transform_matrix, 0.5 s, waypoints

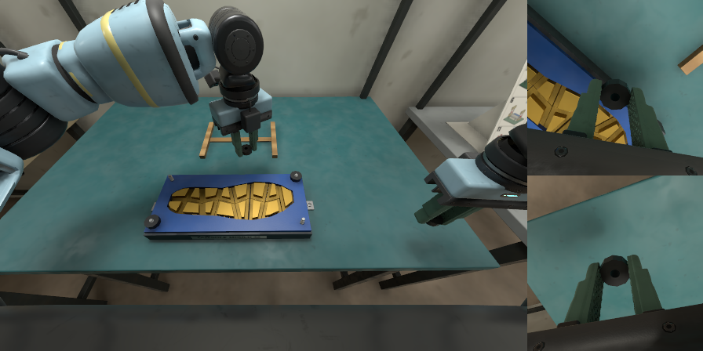R 346 -300 102, -1 -2 -100, 8 100 -2, 26. L 522 42 102, 0 0 -100, 53 -85 0, 28. Base. Head 0 52. Camera 210 0 389, 62 0 -78, 0 -100 0
right matrix: -0.997 0.076 -0.008 0.346 0.076 0.997 -0.018 -0.300 0.007 -0.019 -1.000 0.102; gripper: 0.026
left matrix: 0.848 0.529 -0.001 0.522 0.529 -0.848 0.000 0.042 -0.001 -0.001 -1.000 0.102; gripper: 0.028
base: 0.000 0.000 0.000
head: 0.000 0.900

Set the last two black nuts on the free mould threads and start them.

right matrix: -0.684 -0.729 -0.003 0.360 -0.729 0.684 -0.009 -0.142 0.009 -0.004 -1.000 0.102; gripper: 0.014
left matrix: 0.198 0.980 -0.004 0.489 0.980 -0.198 0.001 0.181 0.000 -0.004 -1.000 0.102; gripper: 0.014
